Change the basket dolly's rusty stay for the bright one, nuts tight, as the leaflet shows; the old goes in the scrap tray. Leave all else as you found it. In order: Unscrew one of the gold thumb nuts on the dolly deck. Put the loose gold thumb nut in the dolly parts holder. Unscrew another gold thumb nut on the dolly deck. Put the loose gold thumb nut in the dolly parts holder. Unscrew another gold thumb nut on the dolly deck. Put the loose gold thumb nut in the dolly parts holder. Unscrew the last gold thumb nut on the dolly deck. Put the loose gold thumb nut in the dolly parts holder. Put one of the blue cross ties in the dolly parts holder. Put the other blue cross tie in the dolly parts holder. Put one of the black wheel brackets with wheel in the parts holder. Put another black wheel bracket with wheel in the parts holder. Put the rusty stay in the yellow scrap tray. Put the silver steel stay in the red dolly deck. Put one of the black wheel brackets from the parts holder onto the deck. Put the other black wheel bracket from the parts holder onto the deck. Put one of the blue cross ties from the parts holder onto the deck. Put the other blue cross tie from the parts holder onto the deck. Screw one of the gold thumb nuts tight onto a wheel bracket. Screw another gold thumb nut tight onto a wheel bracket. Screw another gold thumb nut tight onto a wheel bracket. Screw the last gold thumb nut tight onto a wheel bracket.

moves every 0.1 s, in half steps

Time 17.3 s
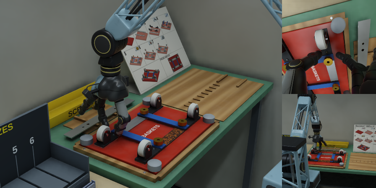C523 R477657547500600500436500577041t500467676i530625657m500531678r470625657e552508508

R518500515503578501500t500502500m500497500
R524498515505596502500t500505500m500494500
R522498515505590502500t500505500
R514498510504558501500t500505500m500494500
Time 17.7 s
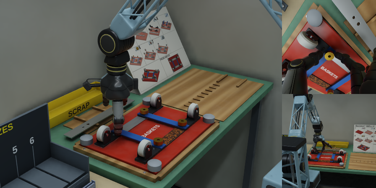C523 R481656550499600503488497599033t500470676i530625657m500527678r470625657e550506501

R506498504t500505500m500494500
Rt500505500m500494500
Rt500501500m500498499
Rt500505498i500497503m500491496r500497503
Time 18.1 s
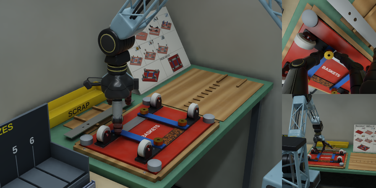C523 R481656551500600504498496600026t500473676i530625657m500524679r470625657e550506500

R500500500500492500500t500509497i500494505m500485494r500494505
R500500500500458500500t500512496i500493506m500482493r500493506
R502500499500422500500i500492506r500492506
R503500501500400500500i500492506m500482494r500492506
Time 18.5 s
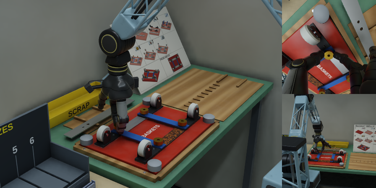C523 R482656551499600504462496592024t500475676i530616664m500522678r470616664e552506503

R501498502498396501500i500492506r500492506
R500498500498396501500t500511496i500492505r500492505
R501498502498398501500i500492505r500492505
R500494500500398500500i500492505r500492505
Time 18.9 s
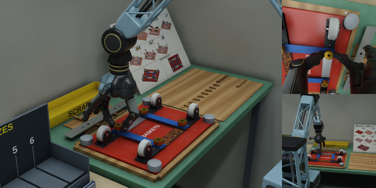C523 R482656551497600501409496542023t500475676i530606670m500522678r470606670e558506513

R500490500500400500500i500492505r500492505
R500488500500410500500i500492504r500492504
R501492502497444499500
R501496502i500495502r500495502
